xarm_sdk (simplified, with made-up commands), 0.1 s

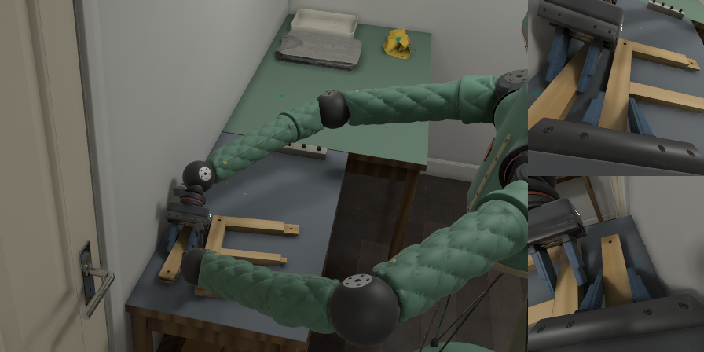R 889 244 19, -2 81 -58, 100 2 0, 40. L 803 257 19, 12 -80 -59, -99 -15 0, 40. Camera 434 1501 1156, 16 -81 -56, -97 -23 6
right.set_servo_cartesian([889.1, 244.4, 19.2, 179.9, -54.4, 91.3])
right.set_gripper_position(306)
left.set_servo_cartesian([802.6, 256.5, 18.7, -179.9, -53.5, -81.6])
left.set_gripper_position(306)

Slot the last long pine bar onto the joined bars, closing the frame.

right.set_servo_cartesian([888.5, 243.1, 46.0, 179.6, -54.3, 91.5])
right.set_gripper_position(228)
left.set_servo_cartesian([802.7, 256.5, 18.1, -179.8, -53.4, -81.7])
left.set_gripper_position(228)
